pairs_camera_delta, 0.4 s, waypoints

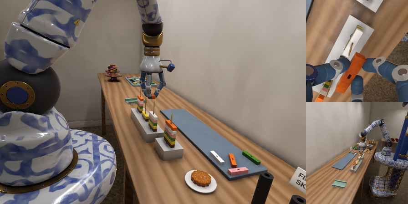R -9 -31 715, -3 95 32, -94 7 -33, 19, tips 0 -19 146, 15 8 146, -15 9 146. Base. Camera 383, 7 -95 -31

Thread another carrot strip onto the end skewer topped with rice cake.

position x=+15 y=+7 z=-8 rotation rx=-0.8 ry=+0.7 rz=+2.2 grip=-15 thumb thumb_x=+0 thumb_y=+3 thumb_z=-1 index index_x=-2 index_y=-3 index_z=-1 middle middle_x=+1 middle_y=-2 middle_z=-1
